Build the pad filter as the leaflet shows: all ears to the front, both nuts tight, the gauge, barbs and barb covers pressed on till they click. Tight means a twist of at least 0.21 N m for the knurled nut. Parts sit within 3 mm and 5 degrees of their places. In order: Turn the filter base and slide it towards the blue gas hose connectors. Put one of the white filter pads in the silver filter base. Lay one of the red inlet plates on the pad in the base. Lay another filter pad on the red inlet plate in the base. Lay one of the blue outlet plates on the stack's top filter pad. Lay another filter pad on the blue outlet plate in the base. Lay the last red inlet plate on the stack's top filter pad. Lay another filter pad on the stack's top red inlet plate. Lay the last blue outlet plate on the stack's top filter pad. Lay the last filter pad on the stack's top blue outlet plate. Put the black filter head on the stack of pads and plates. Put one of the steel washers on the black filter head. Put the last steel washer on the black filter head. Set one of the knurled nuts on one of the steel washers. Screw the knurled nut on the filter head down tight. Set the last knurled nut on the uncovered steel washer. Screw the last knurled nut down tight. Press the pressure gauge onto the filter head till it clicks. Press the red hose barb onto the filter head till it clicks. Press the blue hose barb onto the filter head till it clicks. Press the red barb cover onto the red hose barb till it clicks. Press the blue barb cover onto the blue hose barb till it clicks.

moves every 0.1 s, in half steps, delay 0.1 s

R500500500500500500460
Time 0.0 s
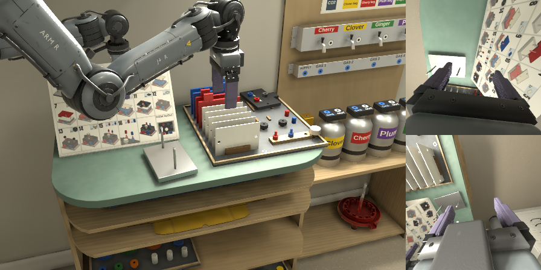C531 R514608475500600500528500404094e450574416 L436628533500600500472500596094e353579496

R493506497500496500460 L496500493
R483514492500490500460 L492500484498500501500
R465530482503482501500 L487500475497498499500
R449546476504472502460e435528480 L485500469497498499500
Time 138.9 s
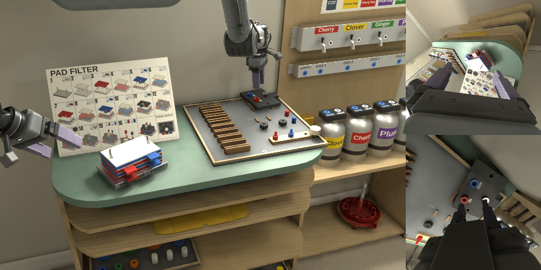C531 R558661620505600501545496589040e530584535 L417624444549573548413543524094e326537441

R526532514
R506530501500502500500
hold
R503502501
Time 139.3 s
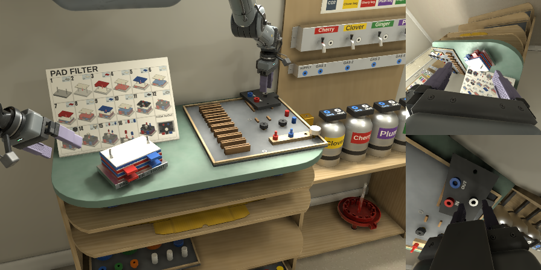C531 R565668624499600500554501584040e536576548 L417624444549573547413543524094e326537441

R502500499
hold
hold
hold
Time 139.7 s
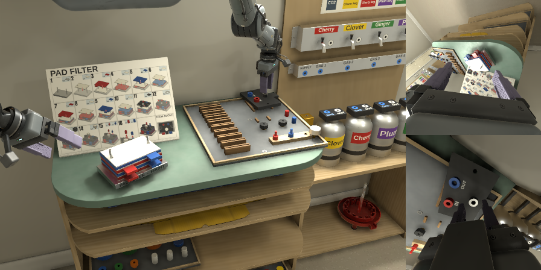C531 R566668624500600500554500584040e536576548 L417624444549573547413543524094e326537441

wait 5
R498512501
R498526501
R498530501
R500526500
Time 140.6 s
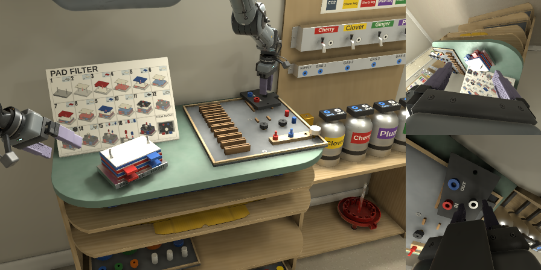C531 R565671624500600500554500584040e536574550 L417624444549573547413543524094e326537441

R500516500
hold
hold
R500500500500500500460
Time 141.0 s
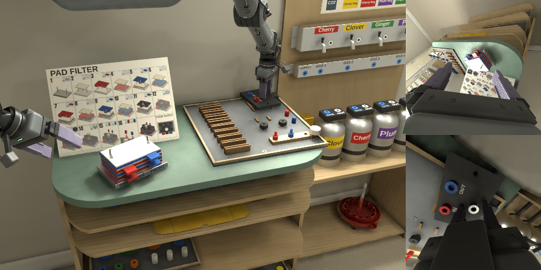C531 R565675624500600500554500584040e538570554 L417624444549573547413543524094e326537441

hold
hold
hold
hold
hold
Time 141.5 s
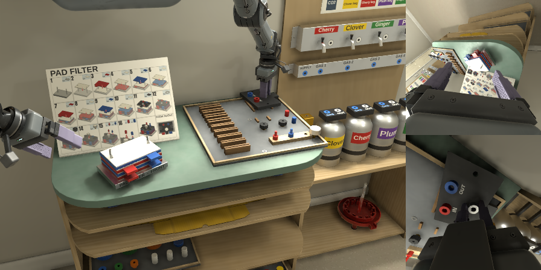C531 R565675624500600500554500584023e538570554 L417624444549573547413543524094e326537441

hold
hold
R500484500
R500468496
R498464475500502500500e472556435
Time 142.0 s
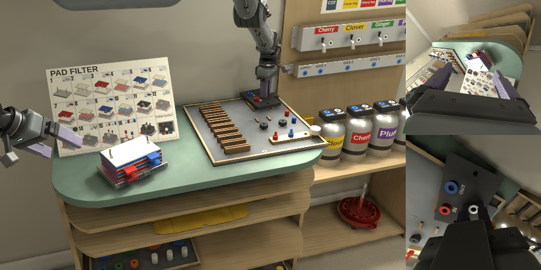C531 R565675624500600500554500584023e537572552 L417624444549573547413543524094e326537441

R496464453500506500500e466558420
R487462439500510500500e466554413
R471452436500516500500e459550410
R451448431500522500500
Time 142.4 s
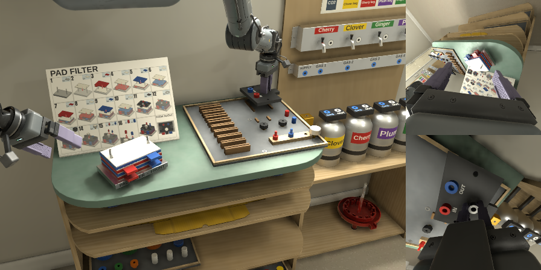C531 R564666615500600500557500582023e530584535 L417624444549573547413543524094e326537441

R440456424498524501500
R435468421498524501500
R435480421500524500500
R434490419500522500500
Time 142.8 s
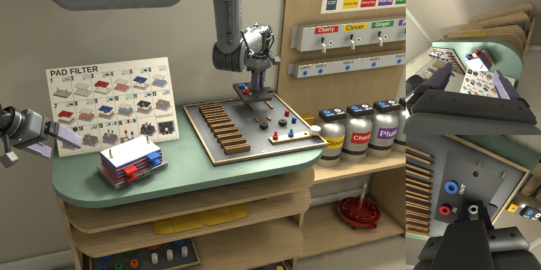C531 R552656599500600500571500571023e520592514 L417624444549573547413543524094e326537441

R433494417498522501500
R433494417498524501500
R433492417498524501500
R433494417500522500500
